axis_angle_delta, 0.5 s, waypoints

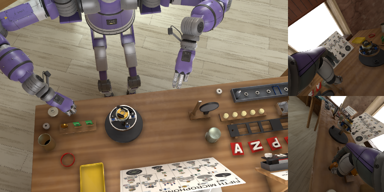R 439 -256 37, 1 1 -100, 51 86 1, 11, tips 15 30 124, 24 58 125, 6 55 125, -10 40 65. L 474 230 243, 20 -8 -98, -91 35 -21, 46, tips 15 -16 124, 24 -77 125, 6 -77 125, -10 -40 66. Base. Camera 988 -22 1147, -45 10 -89, 17 99 3

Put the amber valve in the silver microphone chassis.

right position: 1.5 3.5 4.9; gripper: 0.0; thumb: 0.1 1.1 -0.2; index: -0.1 -0.7 -0.1; middle: -0.1 -0.5 -0.2; ring: 0.0 0.0 -0.6
left gripper: 4.7; thumb: 0.0 0.0 0.0; index: 0.0 -0.1 0.0; middle: 0.0 0.0 0.0; ring: 0.0 0.0 0.0
base: 0.0 0.0 0.0
